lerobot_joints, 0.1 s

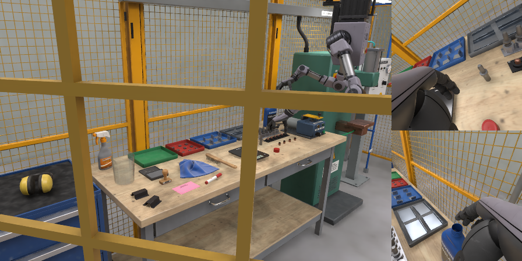R joints 1 20 113 50 -74 6, 469 -226 299, -10 49 -87, 97 25 3, 96, tips 15 -12 123, 26 105 124, 5 106 125, -16 106 122, -40 102 103. L joints -34 21 111 5 -41 21, 295 375 144, 0 0 -100, -99 -12 0, 80, tips 15 1 124, 25 -94 125, 5 -94 125, -11 -40 66, -27 -38 59. Torso joints 790. Base. Camera -308 2221 731, 54 -79 -30, -83 -56 1
{"right_j1.pos": 1.2, "right_j2.pos": 19.8, "right_j3.pos": 113.4, "right_j4.pos": 50.1, "right_j5.pos": -74.4, "right_j6.pos": 5.7, "right_grip.pos": 100, "right_thumb_x.pos": 15.0, "right_thumb_y.pos": -12.1, "right_thumb_z.pos": 123.1, "right_index_x.pos": 25.9, "right_index_y.pos": 105.4, "right_index_z.pos": 124.4, "right_middle_x.pos": 5.0, "right_middle_y.pos": 106.3, "right_middle_z.pos": 125.3, "right_ring_x.pos": -16.1, "right_ring_y.pos": 106.2, "right_ring_z.pos": 121.7, "right_little_x.pos": -39.7, "right_little_y.pos": 102.0, "right_little_z.pos": 103.2, "left_j1.pos": -33.6, "left_j2.pos": 20.8, "left_j3.pos": 110.7, "left_j4.pos": 4.7, "left_j5.pos": -40.6, "left_j6.pos": 21.4, "left_grip.pos": 83, "left_thumb_x.pos": 15.0, "left_thumb_y.pos": 0.8, "left_thumb_z.pos": 124.4, "left_index_x.pos": 24.8, "left_index_y.pos": -94.2, "left_index_z.pos": 125.0, "left_middle_x.pos": 5.0, "left_middle_y.pos": -94.3, "left_middle_z.pos": 125.3, "left_ring_x.pos": -11.3, "left_ring_y.pos": -40.0, "left_ring_z.pos": 66.3, "left_little_x.pos": -27.0, "left_little_y.pos": -37.5, "left_little_z.pos": 59.5, "t1.pos": 790.1, "forward.pos": 0.0, "left.pos": 0.0, "turn_left.pos": 0.0}

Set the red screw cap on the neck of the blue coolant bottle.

{"right_j1.pos": 3.3, "right_j2.pos": 24.1, "right_j3.pos": 101.4, "right_j4.pos": 63.7, "right_j5.pos": -67.2, "right_j6.pos": 2.4, "right_grip.pos": 100, "right_thumb_x.pos": 15.0, "right_thumb_y.pos": -12.0, "right_thumb_z.pos": 123.1, "right_index_x.pos": 25.9, "right_index_y.pos": 105.4, "right_index_z.pos": 124.4, "right_middle_x.pos": 5.0, "right_middle_y.pos": 106.3, "right_middle_z.pos": 125.3, "right_ring_x.pos": -16.1, "right_ring_y.pos": 106.2, "right_ring_z.pos": 121.8, "right_little_x.pos": -39.7, "right_little_y.pos": 102.0, "right_little_z.pos": 103.2, "left_j1.pos": -32.7, "left_j2.pos": 19.7, "left_j3.pos": 108.3, "left_j4.pos": 4.7, "left_j5.pos": -39.1, "left_j6.pos": 20.1, "left_grip.pos": 83, "left_thumb_x.pos": 15.1, "left_thumb_y.pos": 0.8, "left_thumb_z.pos": 124.4, "left_index_x.pos": 24.7, "left_index_y.pos": -95.0, "left_index_z.pos": 125.3, "left_middle_x.pos": 5.0, "left_middle_y.pos": -94.2, "left_middle_z.pos": 125.3, "left_ring_x.pos": -11.3, "left_ring_y.pos": -40.5, "left_ring_z.pos": 66.2, "left_little_x.pos": -27.1, "left_little_y.pos": -36.8, "left_little_z.pos": 59.5, "t1.pos": 790.0, "forward.pos": 0.0, "left.pos": -0.1, "turn_left.pos": 0.0}
